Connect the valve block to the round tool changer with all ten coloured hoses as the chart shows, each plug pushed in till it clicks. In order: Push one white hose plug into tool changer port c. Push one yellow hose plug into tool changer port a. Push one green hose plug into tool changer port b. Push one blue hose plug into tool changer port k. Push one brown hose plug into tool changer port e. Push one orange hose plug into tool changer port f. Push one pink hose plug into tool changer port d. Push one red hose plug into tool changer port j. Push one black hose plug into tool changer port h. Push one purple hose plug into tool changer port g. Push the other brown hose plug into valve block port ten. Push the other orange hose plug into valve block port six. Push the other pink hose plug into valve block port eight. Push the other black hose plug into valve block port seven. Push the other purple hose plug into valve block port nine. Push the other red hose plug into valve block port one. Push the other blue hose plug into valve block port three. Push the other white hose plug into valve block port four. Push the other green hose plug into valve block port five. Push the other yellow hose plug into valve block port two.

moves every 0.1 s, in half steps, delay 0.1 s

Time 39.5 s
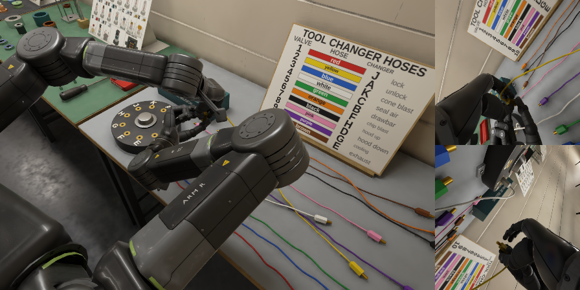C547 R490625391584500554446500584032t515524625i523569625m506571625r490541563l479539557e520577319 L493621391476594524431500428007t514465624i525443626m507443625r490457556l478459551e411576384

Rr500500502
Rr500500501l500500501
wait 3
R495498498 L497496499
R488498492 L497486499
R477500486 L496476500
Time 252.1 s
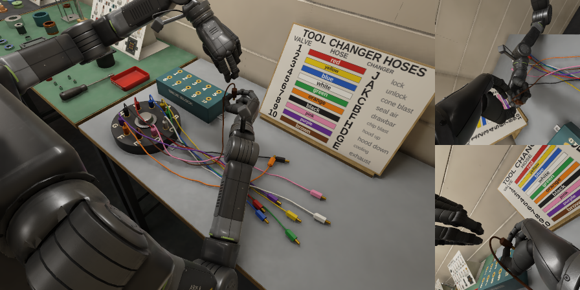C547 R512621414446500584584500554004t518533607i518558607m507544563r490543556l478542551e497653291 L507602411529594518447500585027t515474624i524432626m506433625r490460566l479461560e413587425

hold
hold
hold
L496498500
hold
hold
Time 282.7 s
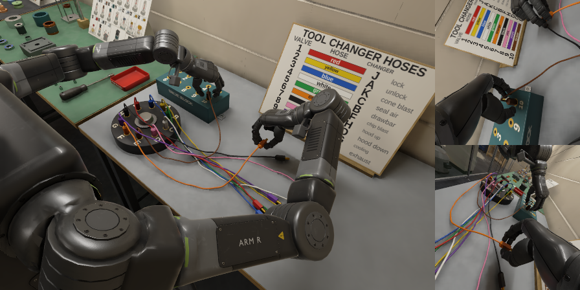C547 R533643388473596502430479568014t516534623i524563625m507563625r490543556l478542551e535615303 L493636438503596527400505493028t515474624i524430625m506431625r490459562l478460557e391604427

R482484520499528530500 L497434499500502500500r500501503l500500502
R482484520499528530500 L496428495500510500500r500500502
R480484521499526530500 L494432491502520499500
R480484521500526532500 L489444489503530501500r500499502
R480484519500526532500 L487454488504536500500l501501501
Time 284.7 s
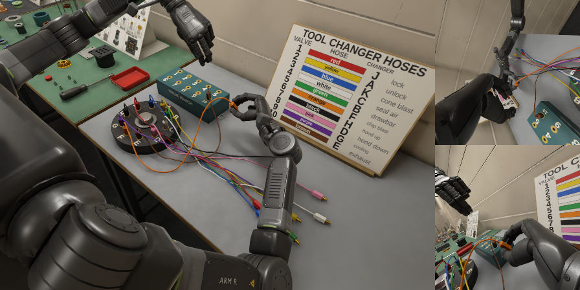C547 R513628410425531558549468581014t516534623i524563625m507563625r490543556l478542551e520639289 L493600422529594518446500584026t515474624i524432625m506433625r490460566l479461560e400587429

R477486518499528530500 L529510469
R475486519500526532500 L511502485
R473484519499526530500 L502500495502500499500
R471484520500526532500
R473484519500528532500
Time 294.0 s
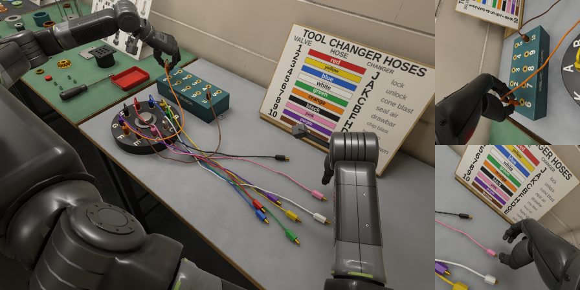C547 R572637351500600500558500581030t515524624i524569625m506569625r490541566l479539560e540605256 L457631470492594534400494494007t515467624i525446626m506444624r489457556l478458551e364596429

hold
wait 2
Ri500501500
Rt500496501i500506501m500496498
Rt500485502i498518502m499483486
Rt500473501i495527501m499476469
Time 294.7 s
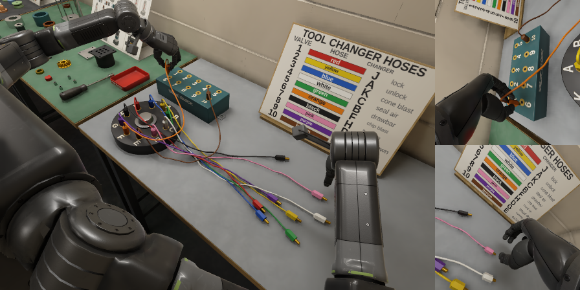C547 R571637351500600499558501581035t515520625i523576627m506562621r490541566l479539560e540605256 L457631470492594534400494494007t515467624i525446626m506444624r489457556l478458551e364596429

Rt501472499i495528498m500480460
Rt500478496i494519496m501493469
Rt500488497m501499480
hold
hold
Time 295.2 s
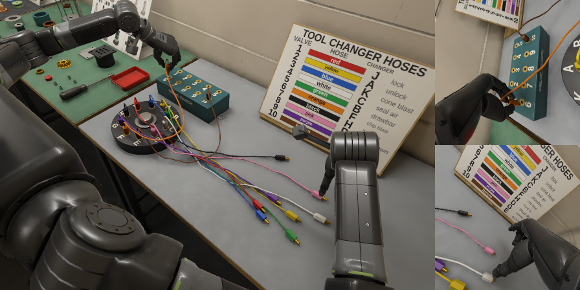C547 R571637351500600499558500581071t515489623i516605624m506544577r490541566l479539560e540605256 L457631470492594534400494494007t515467624i525446626m506444624r489457556l478458551e364596429

Rt500507501i499497501 L497500499499498496500
Rt500512502i499492502 L496502500498498490500
Rt500513501i499489502 L493504499496500484500
Rt500510498i500488500 L491506499495500483500
Rt500510492i500489495 L494508500496500484500
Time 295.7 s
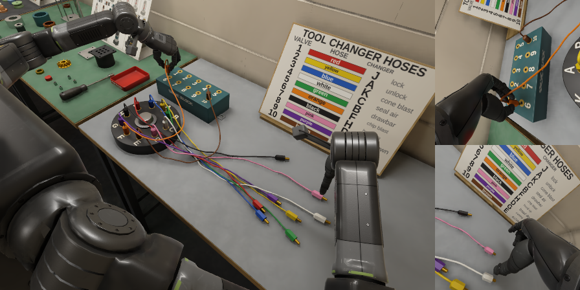C547 R571637351500600499558500581052t515502624i515594626m506544574r490541566l479539560e540605256 L456633470500595532400502494007t515467624i525446626m506444624r489457556l478458551e361597428

Rt500512485i500490490 L496506501497500488500
Rt501510485i501489483 L499506503
Rt501510489i501490487 L499508503
Rt501512495i501490492 L500510500
Ri501490498 L499510498
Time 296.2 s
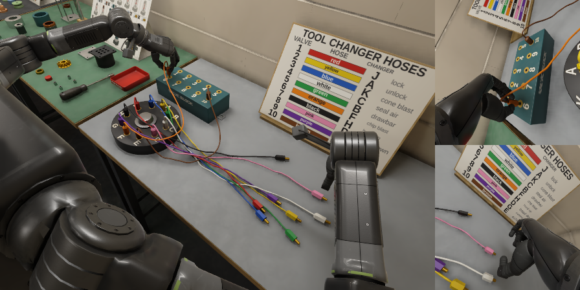C547 R571637351500600499558501581028t516518607i516577608m506544574r490541566l479539560e540605256 L456635471505595531400507494007t515467624i525446626m506444624r489457556l478458551e359599427

Rt501503500i501495500
Rt500499500i500496500 Lt503489497i497508497m500504498
L497502499t503487496i497509496m500505497
Rt500501500 Lt504486496i497510496m500506497
Rt500500499i500498499 Lt504485495
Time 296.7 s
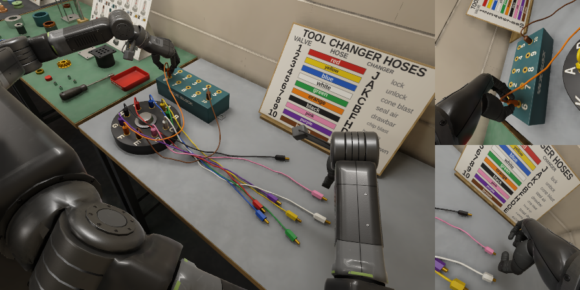C547 R571637351500600499558500581018t517523607i517569608m506544574r490541566l479539560e540605256 L456636471505595531400507494007t515467624i525446625m506444624r489457556l478458551e359599427

Rt501504499i501495499m500500498r500500498l500500499 Li497510496
Rt500501500i500499500m500500499r500499500l500499500
Rt500504499i500497499m500500499r500500499l500500499
Rt500500501i499503501m500500501r500500501l500500501
hold
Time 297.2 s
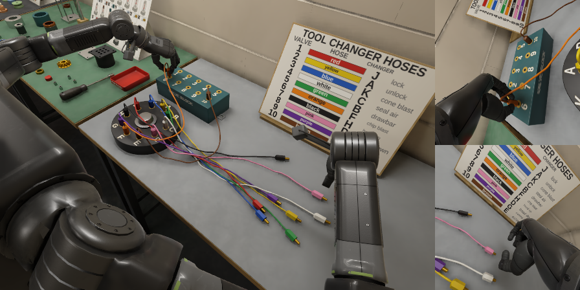C547 R571637351500600499558500581013t517527606i517566607m506544573r490540566l478539559e540605256 L456636471505595531400507494006t515467623i525446625m506444624r489457556l478458551e359599427

Rt500499501
hold
hold
R500498500
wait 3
R500506500 L498506501
R500516500 L498510501
R497532499 L498516501
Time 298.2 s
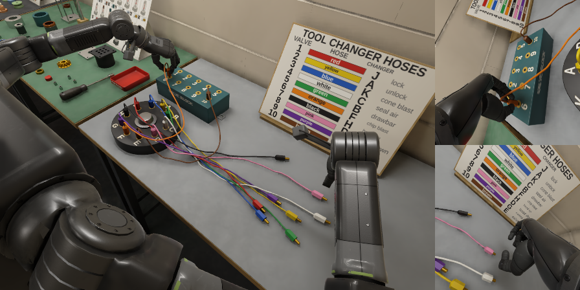C547 R572638351500600500558500581015t517526607i517568608m506544574r490540566l478539560e539606256 L456636471505595531400507494006t515467623i525446625m506444624r489457556l478458551e359599427

R497544499 L498518501
R499554498 L496522500
R500554500 L496526500
R501542502 L496530500
R499526503 L496530501t502485496i497509497m500505498
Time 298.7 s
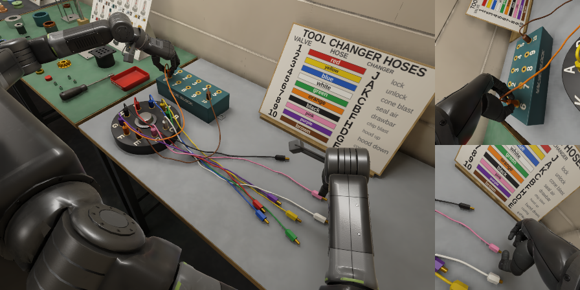C547 R572650350500600499558500581015t517526607i517568608m506544574r490540566l478539560e538609255 L456637471506595532401508494006t514466623i525446625m506444624r489457556l478458551e359600426

R499512503
R499504503
L497518499
L497512499
L498508501
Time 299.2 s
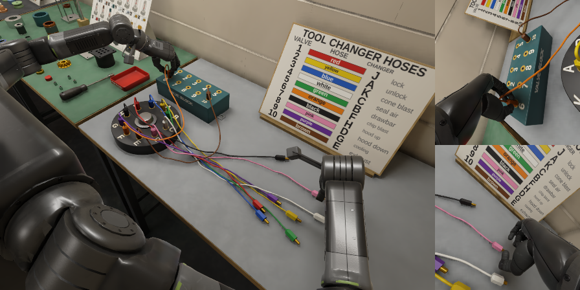C547 R572652351500600500558500581015t517526607i517568608m506544574r490540566l478539560e537610255 L456638471505595531401508493006t513466624i524446626m506443625r489457556l478458551e359600426

L498504501
hold
hold
L497496499
L497490499
L497488499
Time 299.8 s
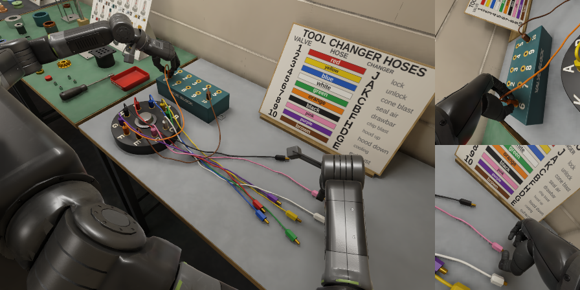C547 R572652351500600499558501581015t517526607i517568608m506544574r490540566l478539560e537610255 L456638471505595531400507494006t514466624i524445626m506443625r489457556l478458551e359600426

Lt503488496
Lt503486495i497511496m500507496
hold
Lt502484495i497512496m500508497
Lm500508497
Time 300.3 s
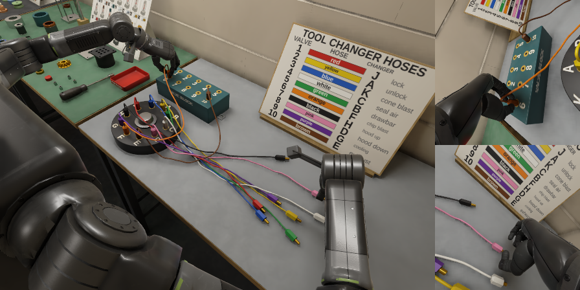C547 R572652351500600499558500581015t517526607i517568608m506544574r490540566l478539560e537610255 L456637471505595531400507494006t515466624i525446626m506444625r489457556l478458551e359600426

L499492498
R499504498 L499496498
R499512496502502499500 L499502498
R497524497502504499500 L499504498
R497536497502506499500
R498540501500506500500 Lt501489496i497509496m500505497
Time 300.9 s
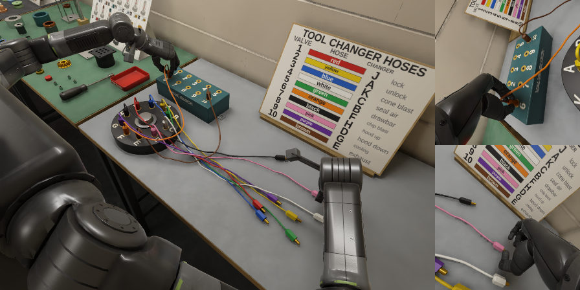C547 R571656351500600500560499580015t517526607i517568608m506544574r490540566l478539560e537611255 L456638471505595531400507494006t515466624i525446626m506444625r489457556l478458551e359600426

R499538498
R500526500 Li497508497
R497520499 L497502499t502487496
R497514499 Lt502485496i497509497m500506498
Lt502484495i497510496m499507497
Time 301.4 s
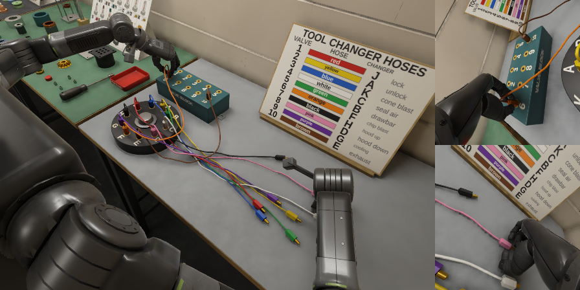C547 R571663351500600500561500579015t517526607i517568608m506544574r490540566l478539560e535614255 L456638471505595531400507494007t514467624i524446626m506444625r489457556l478458551e359600426

Lt503483495i497511496
Lm500508496
Rt500500499
Rt500503499i500497500
Rt501505500i501495500
hold
Rt500503500i500495500
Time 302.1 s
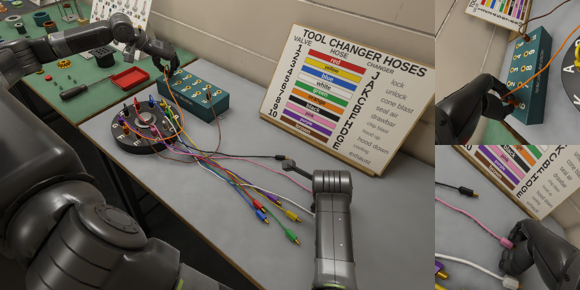C547 R572663351500600500561500579010t517529606i518565607m506544574r490540566l478539560e535614255 L456638471505595531400507494006t515466624i524446626m506444625r489457556l478458551e359600426

Ri500496501
Rt500501500i500496500
Rt500502500i500495500
Rt500500499i500498499r500500499l501500499
Rt501504498i501496498m500500498r500500497l501500498
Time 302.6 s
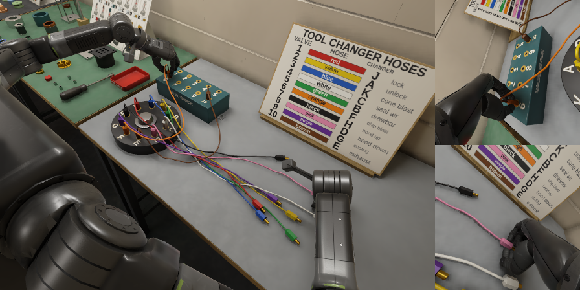C547 R572663351500600500561500579006t517531607i518560608m506544574r490540566l478539560e535614255 L456638471505595531400507494006t515466624i524446626m506444625r489457556l478458551e359600426

Rt501508496i501493496m500500497l501500497
Rm500500497r500500497
Rt501509496i502492497m500500497r500500497l501500497
Rm500500497r500500497
Rm500500497r500500497l500500498
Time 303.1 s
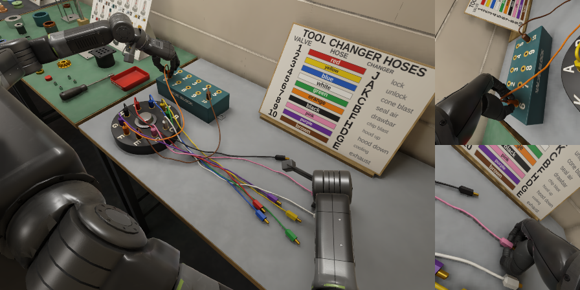C547 R571664350500600500561500579004t518533606i519559606m506544570r490540562l479539556e535614255 L456638471505595531400507494006t515466624i524446626m506444625r489457556l478458551e359600426

Rm500500497r500500497l500500498
Ri500492497m500500497l500500498
R498494501m500500497r500501497l500501498 L497502499t501492498i499505498m500504498
R496486501 L497500499t500501500i500501500m500501500
R493476503m500501498l500501499 Li500499500m500499500
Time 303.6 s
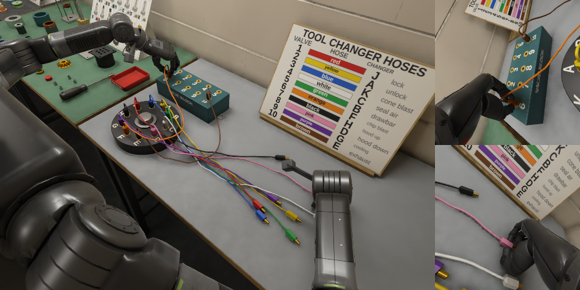C547 R571663351500600500561500579003t518533606i518559607m506544565r490541558l479540553e535614255 L456638471505595531400507494008t515467624i525445626m506443625r489457556l478458551e359600426

R489468504 Lt500502500i499498500m500498500
R478458509503500501500m500501498r500501499l500501499 L497500499t500502500i500497500m500498500
R465446516503502503500e509486505 Lt500503500i500497500m500497500
R455444527509504507500 Lt500507500i500488500m500491500r500502504l501502502
R453452538519506514500r499501499l500501499 Li500485499m500490499r500501503l500501503
